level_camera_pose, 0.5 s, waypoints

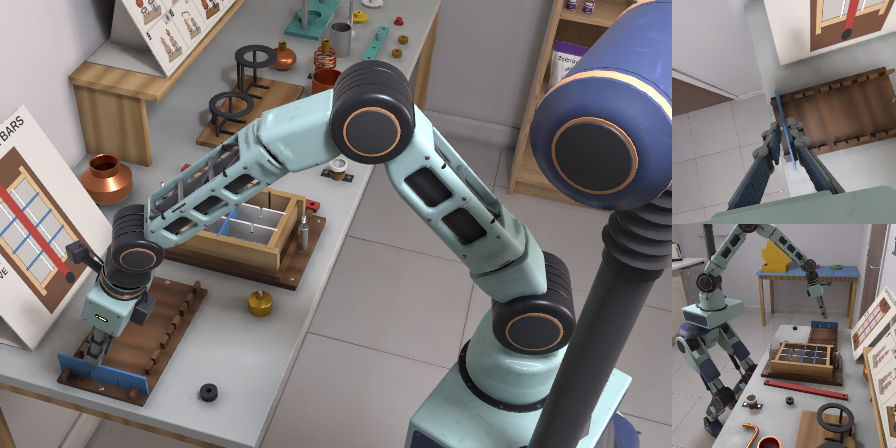R -310 955 759, -34 94 10, 28 0 96, 13. Base. Camera 1807, 4 67 74, 100 -6 0
R422739440466594510528500596013 B500500500

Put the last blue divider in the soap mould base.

R423750439466594510527500596013
